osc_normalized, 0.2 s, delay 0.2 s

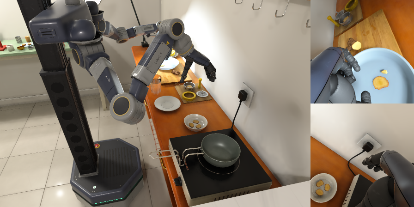R 491 -315 291, 0 0 -100, 100 0 0, 96, tips 15 -12 123, 21 106 124, 4 106 125, -13 107 122, -28 104 102. L 526 401 71, 0 -1 -100, -21 98 -1, 26, tips 16 -18 107, 16 -75 108, 6 -44 74, -10 -40 66, -21 -39 59. Base. Camera 195 -991 688, 15 80 -58, 98 -20 -2

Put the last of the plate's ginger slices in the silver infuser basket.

[0.000, 0.000, 0.000, 0.000, 0.000, 0.000, -1.00, 0.000, 0.000, 0.000, 0.000, 0.000, 0.000, 0.000, 0.000, 0.000, 0.000, 0.000, 0.000, 0.000, 0.000, 0.000, -0.010, -0.001, -0.035, 0.000, 0.000, 0.000, 0.49, 0.002, -0.015, 0.000, 0.003, 0.013, -0.006, 0.000, 0.000, 0.000, 0.000, 0.000, 0.000, 0.000, 0.000, 0.000, 0.000, 0.000, 0.000]
